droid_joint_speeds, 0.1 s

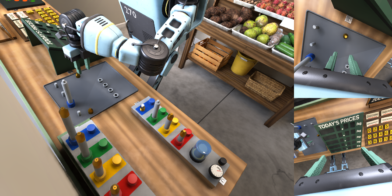R joints 139 38 -77 97 115 -114 67, 438 -193 374, 0 0 -100, 0 -100 0, 110. L joints 100 25 -77 98 79 -99 -10, 492 91 84, -1 0 -100, -99 -16 0, 36. Torso joints 432. Base. Camera 739 676 575, -53 -43 -73, -72 68 12

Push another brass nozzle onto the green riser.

[0.00, 0.00, 0.00, 0.00, 0.00, 0.00, 0.01, 0.00, -0.06, -0.41, -0.13, -0.40, -0.17, 0.14, -0.39, 0.68, 0.000, 0.000, 0.000, 0.00]
